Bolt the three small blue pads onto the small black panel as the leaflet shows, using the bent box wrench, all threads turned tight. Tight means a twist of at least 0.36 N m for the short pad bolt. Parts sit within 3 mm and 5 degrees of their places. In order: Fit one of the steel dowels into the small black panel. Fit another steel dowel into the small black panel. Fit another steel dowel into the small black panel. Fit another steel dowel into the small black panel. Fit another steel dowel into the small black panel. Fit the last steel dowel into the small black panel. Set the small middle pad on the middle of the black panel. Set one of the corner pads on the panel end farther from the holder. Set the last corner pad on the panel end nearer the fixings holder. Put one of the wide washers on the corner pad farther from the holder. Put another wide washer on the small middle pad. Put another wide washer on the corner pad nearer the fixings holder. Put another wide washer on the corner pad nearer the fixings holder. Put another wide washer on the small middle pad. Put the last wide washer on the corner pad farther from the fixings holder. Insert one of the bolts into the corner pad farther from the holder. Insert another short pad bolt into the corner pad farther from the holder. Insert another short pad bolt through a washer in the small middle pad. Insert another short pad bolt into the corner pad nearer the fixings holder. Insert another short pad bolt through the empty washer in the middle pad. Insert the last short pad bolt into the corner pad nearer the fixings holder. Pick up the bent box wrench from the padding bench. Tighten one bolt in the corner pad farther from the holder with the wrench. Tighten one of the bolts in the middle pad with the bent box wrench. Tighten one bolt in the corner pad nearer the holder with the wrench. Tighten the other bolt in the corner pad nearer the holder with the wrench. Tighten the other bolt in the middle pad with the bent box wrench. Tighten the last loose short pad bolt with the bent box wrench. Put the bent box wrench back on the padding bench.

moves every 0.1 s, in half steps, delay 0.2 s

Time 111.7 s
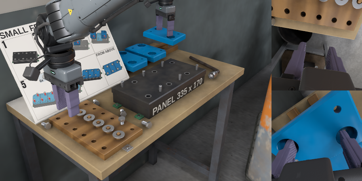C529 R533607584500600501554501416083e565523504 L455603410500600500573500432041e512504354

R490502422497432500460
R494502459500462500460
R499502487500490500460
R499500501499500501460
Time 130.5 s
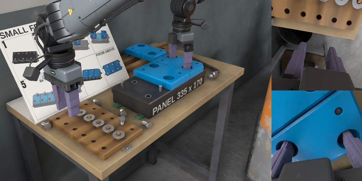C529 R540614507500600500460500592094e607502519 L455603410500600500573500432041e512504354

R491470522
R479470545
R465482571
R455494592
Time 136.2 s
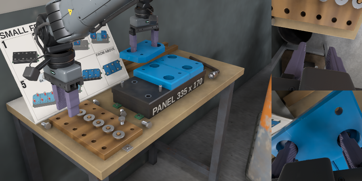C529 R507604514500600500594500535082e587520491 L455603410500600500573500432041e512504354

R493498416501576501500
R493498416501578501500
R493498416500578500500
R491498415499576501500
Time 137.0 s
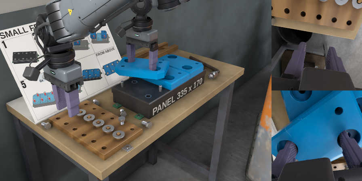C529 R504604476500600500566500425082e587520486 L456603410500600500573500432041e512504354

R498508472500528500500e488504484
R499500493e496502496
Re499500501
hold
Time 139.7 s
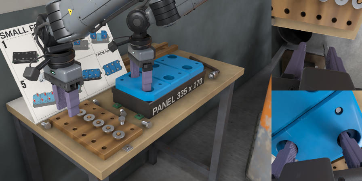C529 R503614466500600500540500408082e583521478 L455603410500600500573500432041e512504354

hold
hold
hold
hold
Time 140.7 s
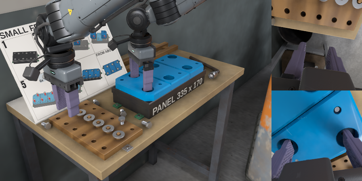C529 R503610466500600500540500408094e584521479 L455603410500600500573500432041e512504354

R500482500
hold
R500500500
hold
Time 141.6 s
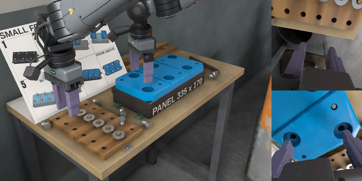C529 R505606468500600500540500408094e588521483 L458602411500600500573500432041e515504356

B484450500
B482445501
B482443501
B482444500
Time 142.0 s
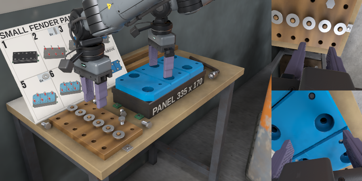C529 R526606479500600500540500408094e607521494 L478603422500600500573500432041e535504367

B483448500
B485454500
B488463500
B492474500
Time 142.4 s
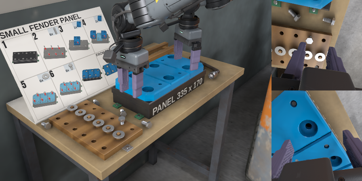C529 R548606491500600500540500408094e629521507 L500603435500600500573500432041e556504379

B496487500
hold
hold
hold
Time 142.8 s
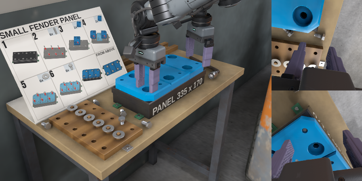C529 R554606495500600500540500408094e636521510 L507603439500600500573500432041e563504383

hold
hold
hold
R505498528500472500460 L484516477500528500504
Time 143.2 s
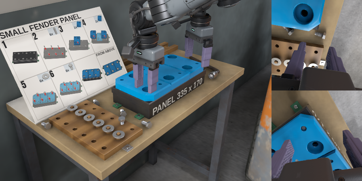C529 R554606495500600500540500408094e635521510 L506603438500600500573500432041e563504383

R511496558500446500460 L468532454500556500500
R512496574500434500460 L457538442500568500500
R513498575500428500500 L455540438500574500500e426502459
R514496577500426500500 L454542439500574500500e419496458
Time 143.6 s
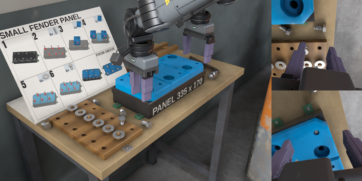C529 R556605505500600500568500427094e639519514 L500608430500600500546500411041e554504378

R516496578500426500460 L455540440500572500500e412492459
R514496577500428500472 L461536443500566500500e418488465
R514496577500428500500 L468530454500554500500e433488475
R516496578500428500500 L482516475500532500500e462494489
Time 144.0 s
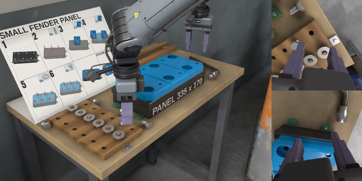C529 R558605523500600500597500476054e643518516 L491617417500600500492500400045e536503369

R514498577500428500500 L495504494
R514496577500426500500e484506526
R513496578500426500500e482506539
R513496578501428499500e483504549
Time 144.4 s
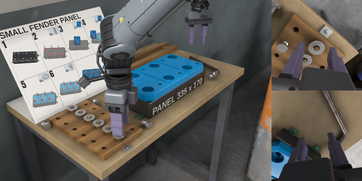C529 R562604540499600500595501532040e642518519 L489620413500600500478500402045e531502367

R513496575500430497500e484500559
R513496567499436499500
R511496556500448500500
R506500530500470500500
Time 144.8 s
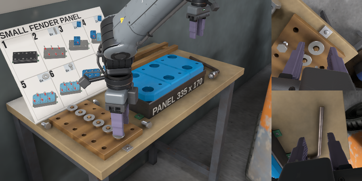C529 R564603557500600500565500576040e639518532 L488619413500600500478500402045e531502367

R501500510
R499500499
R500500500500500500500
hold
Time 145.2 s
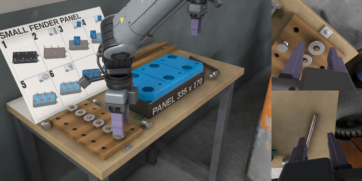C529 R565603561500600500554500584040e638517536 L489619413500600500478500402045e531502367

L500504500
L493522501
L487538501501500499497
L489526502
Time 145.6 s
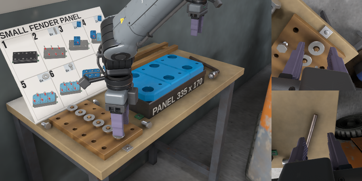C529 R565603561500600500554500584040e638517536 L488622413500600500478500402045e530503368

hold
hold
L503500500500500500497
hold
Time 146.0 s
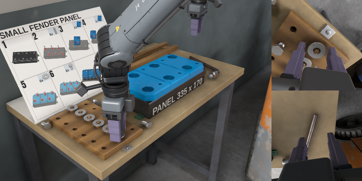C529 R565603561500600500554500584040e638517536 L487625413500600500478501402042e528505370

L500500500500500500497
hold
L500500500500500500497
hold
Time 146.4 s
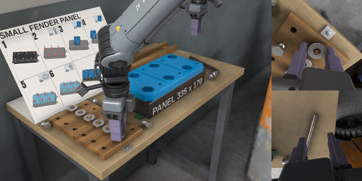C529 R565603561500600500554500584040e638517536 L487625414500600501478501402036e529505370

L500500500500500500497
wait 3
L500494500
L500484500
L500454500
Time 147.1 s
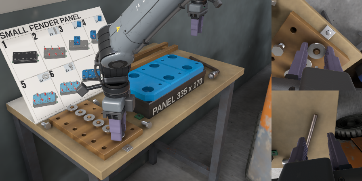C529 R565603561500600500554500584040e638517536 L487625414500600501478501402033e529505370

L503428506e521474472
L522428526500492500500e537482484
L545442557500484500500e547498503
L562468584500478500500e547512521
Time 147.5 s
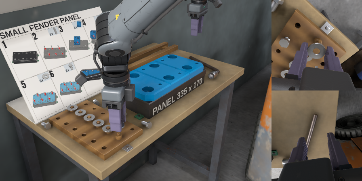C529 R565603561500600500554500584040e638517536 L487613415500600500479500402033e533500366

R500500500 L570492596500474500500e543522534
L574502600500472500500
L574502600500472500500
L574500600500472500500
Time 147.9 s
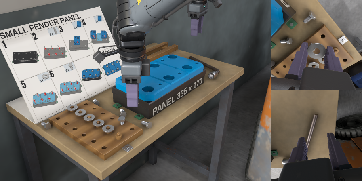C529 R565603561500600500554500584040e638517536 L501608433500600500497500400033e542504372

L574500600500472500500
L574500597500472500500e481536547
L574500597500472500500
L576500599500472500500
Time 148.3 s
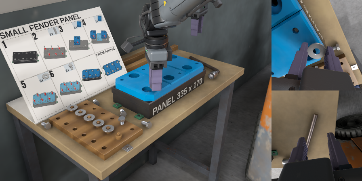C529 R565603561500600500554500584040e638517536 L516608453500600500516500401033e540509377

L573502599500472500500
L573502599501472499500
L572500594501474499500
L560498578500478500500e517520583
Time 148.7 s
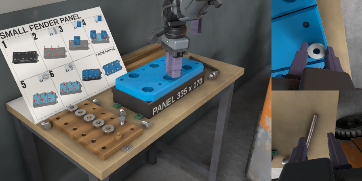C529 R565603561500600500554500584040e638517536 L534608478500600500540500408033e535520398

L543500561500482500500
L526500533
hold
L500500497500500500500
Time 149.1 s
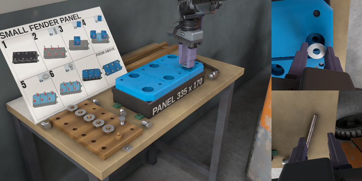C529 R565603561500600500554500584040e638517536 L546608494500600501553500415033e538523412

hold
L500500500
L499506499
L497512497
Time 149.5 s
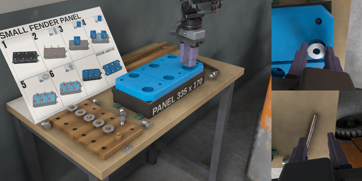C529 R565603561500600500554500584040e638517536 L546608494500600500554500416033e538523412

L500514500
L500512500
hold
hold
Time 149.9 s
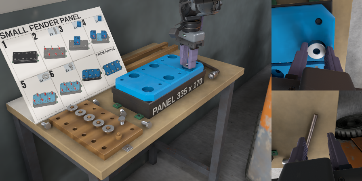C529 R565603561500600500554500584040e638517536 L546611494500600500553500415033e539523412

L500500500
hold
L500500500500500500509
hold
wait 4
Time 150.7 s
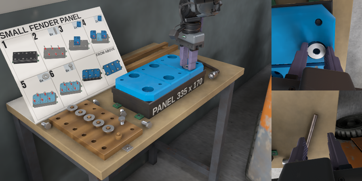C529 R565603561500600500554500584040e638517536 L546611494500600500554500416037e539523412

hold
hold
L480486478500508500503
L458472452500518500500
L436480426499528501500
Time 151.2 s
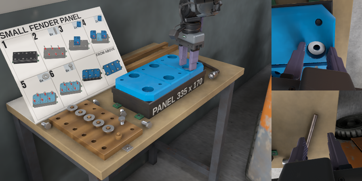C529 R565603561500600500554500584040e638517536 L546611494500600501553500415045e538523410

L422494414500536500500
L417502408500538500500e510466411
L417502405500538500500
L417500405500540500500
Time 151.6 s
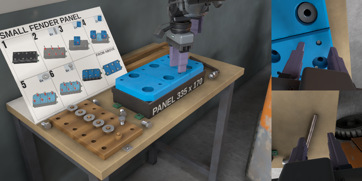C529 R565603561500600500554500584040e638517536 L530607477500600500532500405045e535517391

L414500405500538500500
L414500405500538500500
L415500407500538500500e519476471
L415502407500538500500e508482479
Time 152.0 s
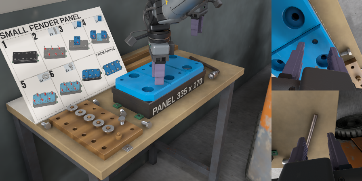C529 R565603561500600500554500584040e638517536 L512607455500600500502500400045e540510379

L417502405500538500500e487486477
L414500405500540500500e464486473
L418504409500538500500e451486471
L436520431500528500500e450490478
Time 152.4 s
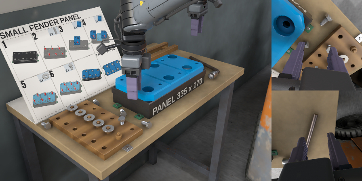C529 R565603561500600500554500584040e638517536 L493607434500600501472501404045e537506373

L459540453500518500500e455498493
L481552477499510501500e467506506
L495554494e481514515
L500534500
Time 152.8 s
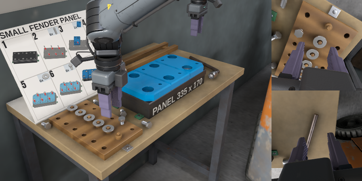C529 R565603561500600500554500584040e638517536 L481614420500600501454501411045e528505371

L500510500500500500500
hold
hold
L494522505
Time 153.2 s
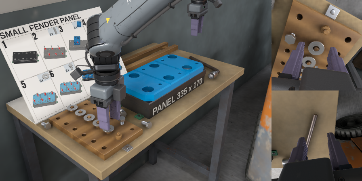C529 R565603561500600500554500584040e638517536 L481620420500600500453500411045e527507372

L490540507500500500497
L491528505
hold
hold
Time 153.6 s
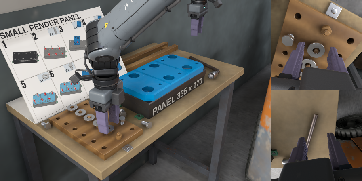C529 R565603561500600500554500584040e638517536 L479625421500600500454500411045e524509375

L501500501500500500497
L500500503500500500497
L500500500500500500497
L500500500500500500497
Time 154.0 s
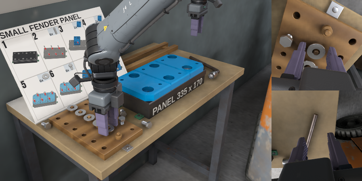C529 R565603561500600500554500584040e638517536 L479625421500600500453500411039e524509375

L500500500500500500497
L500500500500500500497
L500500500500500500497
L500500500500500500497
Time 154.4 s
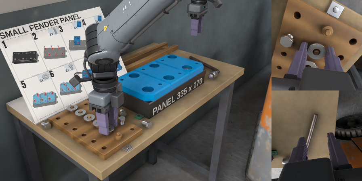C529 R565603561500600500554500584040e638517536 L479625421500600500453500411033e524509375

hold
hold
L500500500500500500497
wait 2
L500494500
L500482500
L499454499e516486482
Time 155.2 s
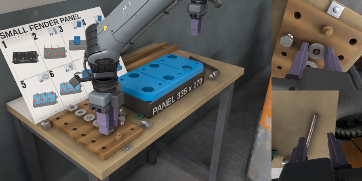C529 R565603561500600500554500584040e638517536 L479625421500600500453500411032e524509375

L506430503500496500500e528482480
L527432529500478500500e548492493
L552446556500460500500e567508516
L574470579500446500500e577516532
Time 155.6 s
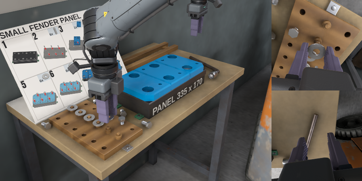C529 R565603561500600500554500584040e638517536 L481612423500600500460500408032e530506372

L580490589500438500500e569514539
L583498592500436500500e553510536
L583498592500436500500
L585498591500436500500
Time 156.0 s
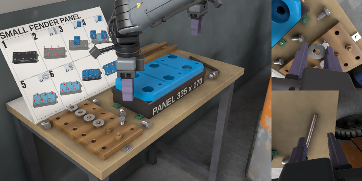C529 R565603561500600500554500584040e638517536 L498608442500600500504500400032e545509380

L582496591500436500500
L580496589500436500500
L579498585500440500500e490528548
L566504570500450500500
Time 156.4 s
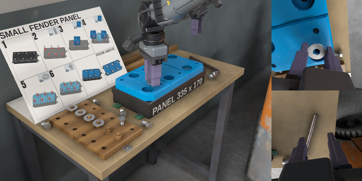C529 R565603561500600500554500584040e638517536 L517607462500600500551500414032e545513386

L549508553500464500500
L523506528500480500500
hold
hold
